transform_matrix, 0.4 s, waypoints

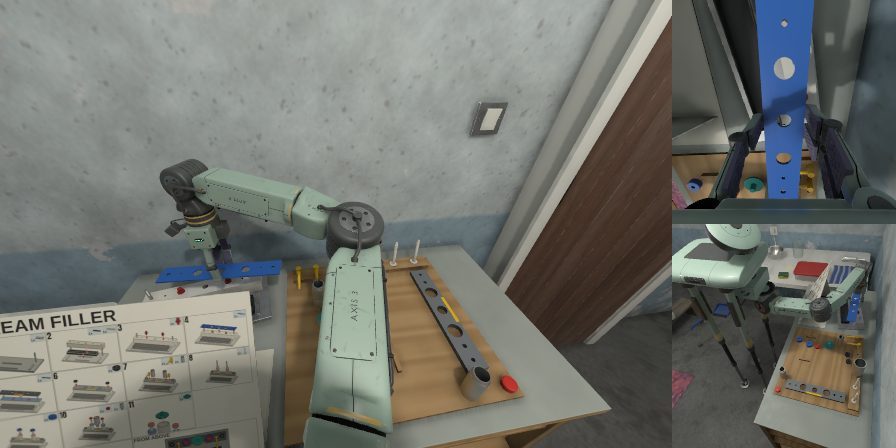R 732 221 927, -1 0 -100, 100 -5 -1, 51. Base. Head -9 34. Camera 244 -13 1361, 82 -12 -55, -15 -99 0
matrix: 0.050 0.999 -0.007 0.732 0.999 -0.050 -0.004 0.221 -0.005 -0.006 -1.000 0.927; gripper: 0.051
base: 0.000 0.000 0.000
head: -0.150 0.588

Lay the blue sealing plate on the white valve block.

matrix: -0.171 0.985 -0.002 0.751 0.985 0.171 0.003 0.278 0.003 -0.002 -1.000 0.928; gripper: 0.049
